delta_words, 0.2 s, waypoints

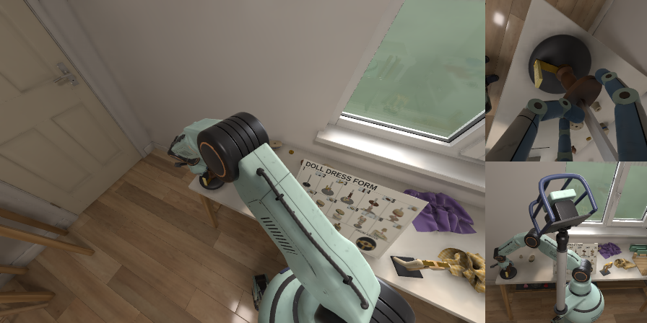R -178 673 470, 16 94 30, 42 -34 84, 68, tips 0 16 121, 49 25 154, -49 25 154. Base. Camera 790, 0 79 61, 100 0 0

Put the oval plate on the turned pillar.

R down 8 tipaway 0 close 15t500500500i493499500m507499500 B500500500
